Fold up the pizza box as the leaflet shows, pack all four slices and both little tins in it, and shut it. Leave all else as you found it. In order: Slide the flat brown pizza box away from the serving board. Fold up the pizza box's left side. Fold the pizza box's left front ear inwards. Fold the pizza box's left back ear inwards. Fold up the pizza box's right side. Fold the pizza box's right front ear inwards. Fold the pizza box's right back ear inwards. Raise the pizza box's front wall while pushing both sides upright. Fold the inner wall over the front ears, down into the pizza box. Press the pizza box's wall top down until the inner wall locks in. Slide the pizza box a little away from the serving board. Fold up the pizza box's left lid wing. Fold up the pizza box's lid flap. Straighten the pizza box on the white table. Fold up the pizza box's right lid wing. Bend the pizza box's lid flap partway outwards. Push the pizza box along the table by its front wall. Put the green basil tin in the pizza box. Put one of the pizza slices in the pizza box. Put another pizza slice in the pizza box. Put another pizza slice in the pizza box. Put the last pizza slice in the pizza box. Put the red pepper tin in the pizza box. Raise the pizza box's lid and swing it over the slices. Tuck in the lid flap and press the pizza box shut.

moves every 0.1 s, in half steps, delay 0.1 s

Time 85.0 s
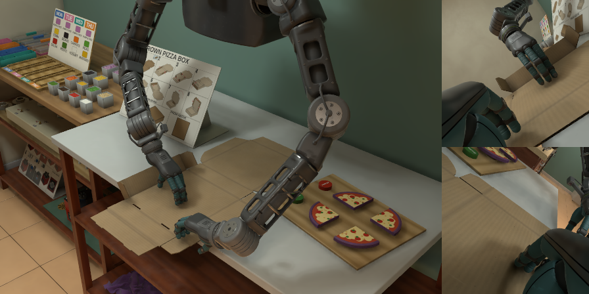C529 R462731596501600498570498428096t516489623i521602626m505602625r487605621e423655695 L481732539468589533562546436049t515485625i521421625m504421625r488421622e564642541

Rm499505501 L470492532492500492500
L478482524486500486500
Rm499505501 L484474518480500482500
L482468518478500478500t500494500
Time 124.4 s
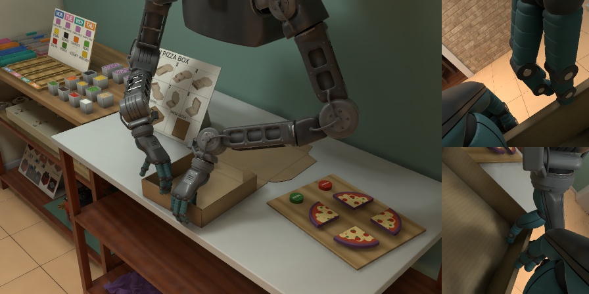C529 R451715588483598492574508433095t515490624i522596627m504604625r487605621e435660694 L475728564500600500565500576025t515473624i521434625m504433625r487433622e577652565

R498488450490502474500i499509498 L506498504
R498504454488502466500i499513497 L504498500500502500500
R496516474488504464500i499512497
R496524490486504464500i500506499
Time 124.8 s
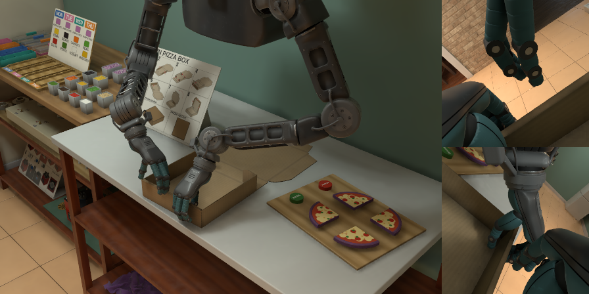C529 R451713580498599488573493432096t515490624i521598626m504604625r487605621e434661689 L476727565500600500566500575025t515473624i521434625m504433625r487433622e578652565

R494526498486504466500 L498502500
R492518496492504478500i500501500 L494502492500502500500
R488508490 L486502484
R484502482500502500500 L480500474500504500500
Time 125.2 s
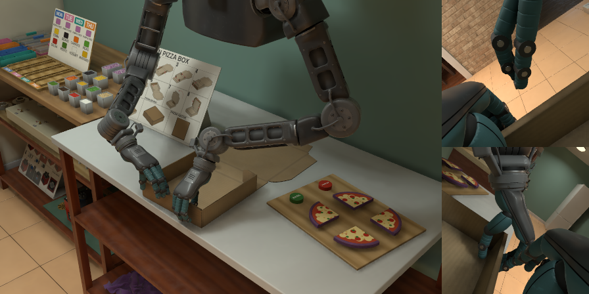C529 R451717578520596479567471431096t515490624i521604625m504604625r487605621e435661689 L475727565500600500567500575025t515473624i521434625m504433625r487433622e578652564

R482500480500504500500 L474500472500506500500
R480500478500506500500 L470500468500506500500t500499500
R478500478500506500500 L468500466500506500500e474500478
R478500478500506500500 L468500466500506500500e474498478
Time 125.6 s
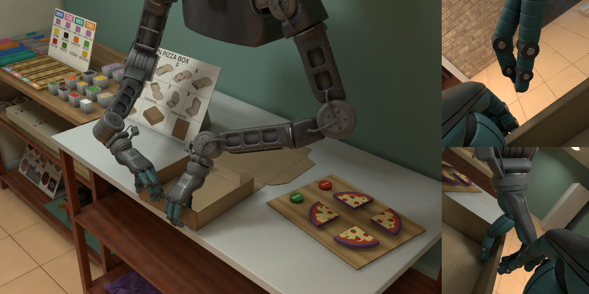C529 R448717574520596479565471429096t515490624i521604625m504604625r487605621e434661685 L470727559500600500569500572026t515474624i521434625m504433625r487433622e574652562

R480500478500506500500 L472500468500504500500t500498500e476498482
R486500482 L478500476500504500500
R488500486500504500500 L482500482
L490500488500502500500
